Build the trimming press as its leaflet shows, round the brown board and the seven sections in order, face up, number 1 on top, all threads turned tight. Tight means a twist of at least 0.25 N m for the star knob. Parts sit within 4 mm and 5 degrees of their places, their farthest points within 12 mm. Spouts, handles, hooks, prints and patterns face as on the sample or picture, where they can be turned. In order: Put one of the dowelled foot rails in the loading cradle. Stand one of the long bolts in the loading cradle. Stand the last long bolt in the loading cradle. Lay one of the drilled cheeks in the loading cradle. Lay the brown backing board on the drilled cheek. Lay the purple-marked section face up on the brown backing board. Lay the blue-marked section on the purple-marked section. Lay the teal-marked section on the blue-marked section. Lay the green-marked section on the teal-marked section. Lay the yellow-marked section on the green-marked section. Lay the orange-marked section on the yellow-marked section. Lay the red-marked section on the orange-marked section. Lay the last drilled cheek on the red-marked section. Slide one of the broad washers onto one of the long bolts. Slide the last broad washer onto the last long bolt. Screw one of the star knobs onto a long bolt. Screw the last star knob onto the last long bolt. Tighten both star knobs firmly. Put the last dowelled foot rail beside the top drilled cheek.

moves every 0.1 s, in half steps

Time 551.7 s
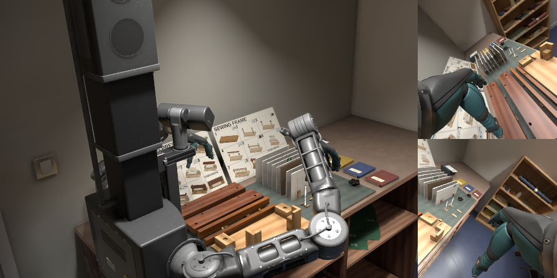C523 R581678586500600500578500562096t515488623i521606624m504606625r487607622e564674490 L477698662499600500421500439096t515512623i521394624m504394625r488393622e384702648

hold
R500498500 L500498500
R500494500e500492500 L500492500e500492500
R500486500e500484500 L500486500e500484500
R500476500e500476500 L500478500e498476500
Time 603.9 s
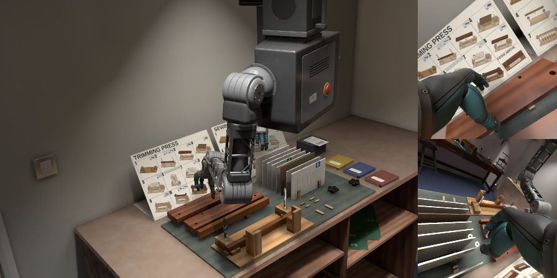C523 R550712723501600498495498400022t515528624i524566625m507566625r490540566e621617743 L481742677500600501560500420084t515502625i524404626m506404626r490460566e510679567

R532504628 Le491500507
R527508600502496500500 L500502500e484496498
R519512565 Le482496498
R509510531 L500500500500500500500
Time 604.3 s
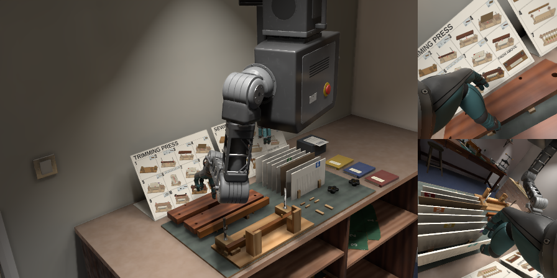C523 R554713741501600499497499400022t515528624i524566625m507566625r490540566e621616744 L482742677500600501562500421084t515502625i524404626m506404626r490460566e507679568

R505504513
hold
hold
hold
L502518500
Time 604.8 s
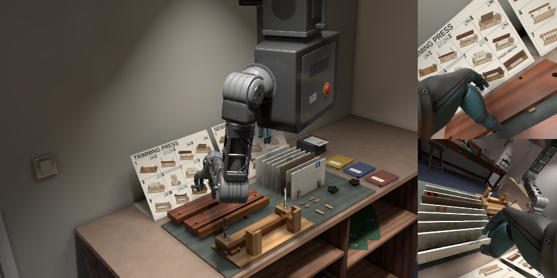C523 R555714742501600499497499400022t515528624i524566625m507566625r490540566e621616744 L482742677500600501562500421084t515502625i524404626m506404626r490460566e507679568

L504532500
L504536500
L502526502
L500520502
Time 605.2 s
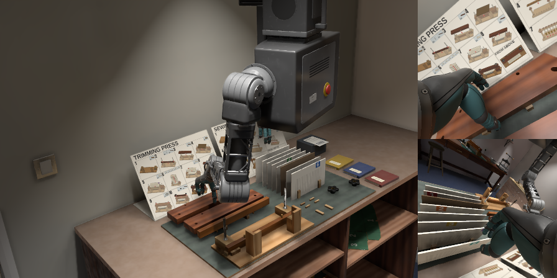C523 R555714742501600499497499400022t515528624i524566625m507566625r490540566e621616744 L482748677500600501562500421084t515502625i524404626m506404626r490460566e508679569

L498520500
L498518500
L500516500
L500510500
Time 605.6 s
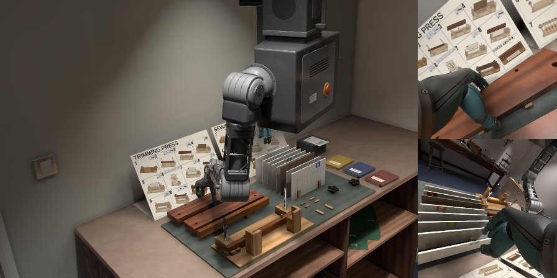C523 R555714742501600499497499400022t515528624i524566625m507566625r490540566e621616744 L482752677500600501562500421084t515502625i524404626m506404626r490460566e508679571

hold
L500500500
hold
hold
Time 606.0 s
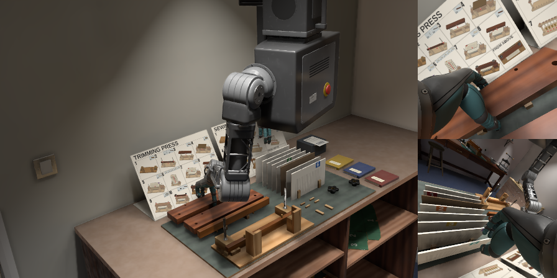C523 R555714742501600499497499400022t515528624i524566625m507566625r490540566e621616744 L482753677500600501562500421084t515502625i524404626m506404626r490460566e508679571

hold
Lt502487500i497510501m498513500
hold
Lt502488500i498508500
Lt502482498i499506499m499512498
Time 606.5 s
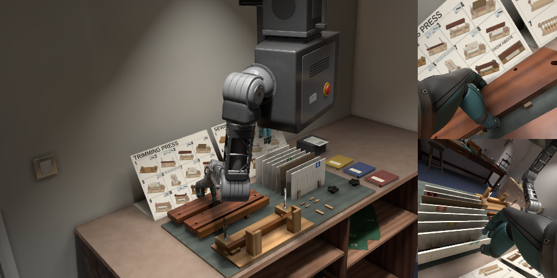C523 R555714742501600499497499400022t515528624i524566625m507566625r490540566e621616744 L482753677500600501562500421072t516498624i521410626m504411626r490460566e508679571

Lt503477497i500507499m499517497
Li500510499m499517497
Lt500478498i500515499
Lt498479498i500518499
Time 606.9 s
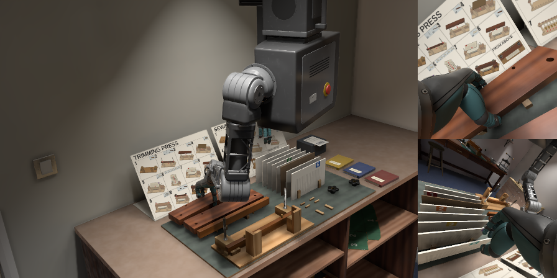C523 R555714742501600499497499400022t515528624i524566625m507566625r490540566e621616744 L482753677500600501561500421070t520496624i521410625m503412626r490460566e508679571

Lt497479498i500517500
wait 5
L498496500
hold
hold
L500496502
